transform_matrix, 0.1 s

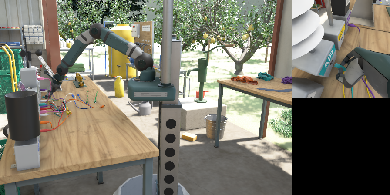R 717 -128 23, 39 50 -77, 28 -86 -42, 0, tips 17 37 106, 19 57 107, 6 45 63. Base. Camera 65 1558 482, -1 -97 -25, -100 1 1
matrix: 0.876 0.279 0.394 0.717 0.051 -0.865 0.500 -0.128 0.480 -0.418 -0.771 0.023; gripper: 0.000; thumb: 0.017 0.037 0.106; index: 0.019 0.057 0.107; middle: 0.006 0.045 0.063
base: 0.000 0.000 0.000

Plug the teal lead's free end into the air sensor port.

matrix: 0.875 0.280 0.395 0.720 0.052 -0.865 0.499 -0.128 0.482 -0.416 -0.771 0.027; thumb: 0.022 0.064 0.084; index: 0.025 0.031 0.087
